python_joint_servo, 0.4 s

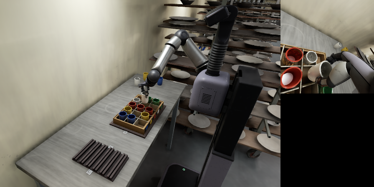R joints 137 7 49 118 -83 -73 139, 423 -16 133, 0 0 -100, 71 -71 0, 41, tips 13 11 104, 20 64 105, 5 65 105, -8 36 47. Torso joints 769. Base. Camera 37 860 696, 37 -78 -50, -89 -45 4
arm.servo_j([2.391, 0.123, 0.855, 2.063, -1.454, -1.265, 2.430])
arm.gripper.move(0.041)
arm.move_thumb(0.013, 0.011, 0.104)
arm.move_index(0.020, 0.064, 0.105)
arm.move_middle(0.005, 0.065, 0.105)
arm.move_ring(-0.008, 0.036, 0.047)
torso.move(0.769)
base.move(0.000, 0.000, 0.000)

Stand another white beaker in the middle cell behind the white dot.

arm.servo_j([2.263, 0.038, 0.776, 2.045, -1.573, -1.194, 2.565])
arm.gripper.move(0.027)
arm.move_thumb(0.014, 0.022, 0.103)
arm.move_index(0.019, 0.059, 0.104)
arm.move_middle(0.005, 0.059, 0.103)
arm.move_ring(-0.008, 0.036, 0.046)
